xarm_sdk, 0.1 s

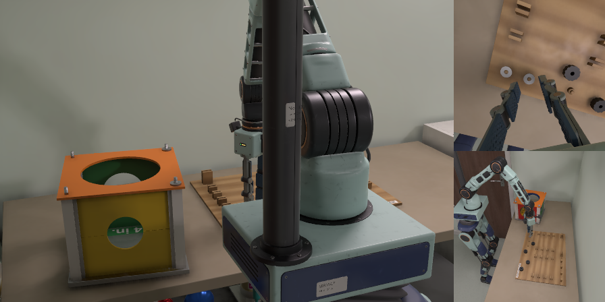R 519 -66 75, 1 1 -100, 52 -85 0, 38. Base. Camera -786 460 696, 89 -31 -33, -34 -94 -2
arm.set_servo_cartesian([518.6, -66.4, 74.6, 179.9, -0.8, 31.7])
arm.set_gripper_position(232)
base.move(0.0, 0.0, 0.0)

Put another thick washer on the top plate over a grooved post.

arm.set_servo_cartesian([519.5, -65.3, 46.6, 180.0, -0.8, 31.7])
base.move(0.0, -0.1, 0.0)
